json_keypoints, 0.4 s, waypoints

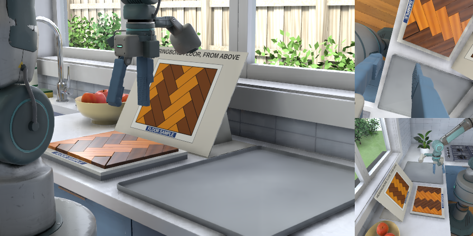R 378 225 179, -1 -1 -100, 96 29 -1, 70. Base. Camera -115 -853 379, 47 86 -20, 88 -48 -1
{"arm": {"points": [378.6, 225.9, 298.6, 334.9, 212.1, 179.0, 420.8, 238.3, 178.3]}, "base": [0.0, 0.0, 0.000]}

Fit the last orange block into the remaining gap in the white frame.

{"done": true}
